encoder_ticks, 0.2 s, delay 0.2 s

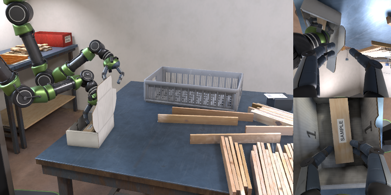R joints -46 20 78 -47 -89 -141, 494 33 53, -5 -46 -89, -99 11 0, 45, tips 0 -32 145, 12 27 146, -12 34 146. L joints 13 8 118 31 -77 -152, 574 178 227, 20 -68 -70, 96 28 0, 35, tips 0 27 145, 12 -25 147, -12 -26 146. Torso joints 639. Base. Camera 909 -1401 717, -9 94 -34, 100 10 -1
1526,2273,2939,1518,1037,441,45,0,-32,145,12,27,146,-12,34,146,2197,2140,3390,2404,1173,314,35,0,27,145,12,-25,147,-12,-26,146,639,0,0,2048

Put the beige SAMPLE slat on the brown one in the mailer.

1526,2271,2940,1518,1038,442,61,0,-38,146,12,40,147,-12,38,146,2197,2140,3391,2404,1173,314,36,0,27,145,12,-26,147,-12,-26,147,638,0,0,2048
